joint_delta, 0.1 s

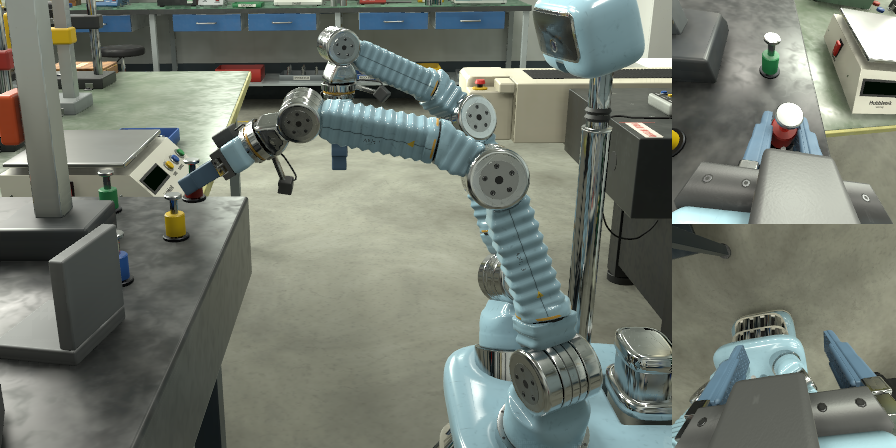R joints -19 12 8 60 -22 115 19, 424 -203 9, 0 0 -100, 0 -100 0, 94. L joints 114 -31 111 66 19 44 -12, 661 109 48, 84 -15 -53, -17 -99 0, 29. Torso joints 136. Camera 378 1406 423, 3 -94 -33, -100 -3 -1

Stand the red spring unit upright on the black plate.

L493502496514498491500471
